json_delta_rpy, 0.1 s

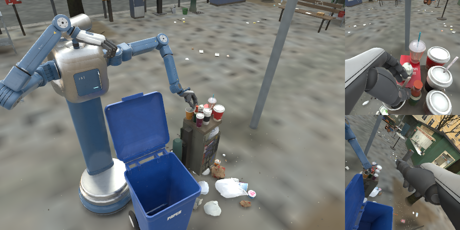R 446 51 1793, 6 19 -98, 33 92 20, 0, tips 91 135 113, 32 103 144, 7 107 152, -18 99 145, -44 88 125. L 407 826 1138, 48 19 -86, 48 -87 7, 29, tips 21 -41 176, 33 -92 178, 9 -92 178, -14 -57 94, -30 -55 85. Camera 1695 -357 2369, -64 47 -61, 57 82 2

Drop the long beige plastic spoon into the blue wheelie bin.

{"left": {"position": {"x": -0.4, "y": 1.5, "z": -0.9}, "thumb": {"thumb_x": 0.1, "thumb_y": -1.3, "thumb_z": -0.7}, "index": {"index_x": 0.0, "index_y": 1.2, "index_z": -0.1}, "middle": {"middle_x": 0.0, "middle_y": 1.2, "middle_z": -0.1}}}
